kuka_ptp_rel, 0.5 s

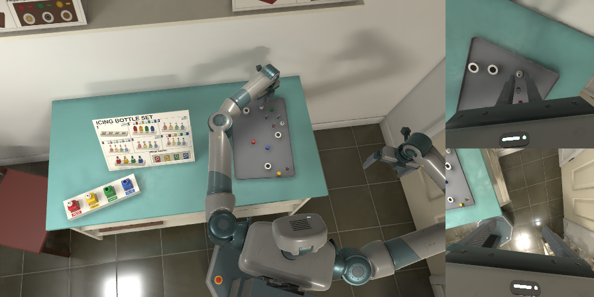R joints 115 58 -86 116 -66 107 -118, 481 -321 320, 0 0 -100, 0 -100 0, 128. L joints 84 21 -82 51 -98 91 -98, 793 217 64, 0 0 -100, 78 -63 0, 27. Torso joints 646. Base. Camera -121 212 1659, 36 8 -93, 27 -96 2

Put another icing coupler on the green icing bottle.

L: PTP_REL {A1 -2.19, A2 0.15, A3 -0.50, A4 0.45, A5 -0.79, A6 -2.21, A7 0.35}
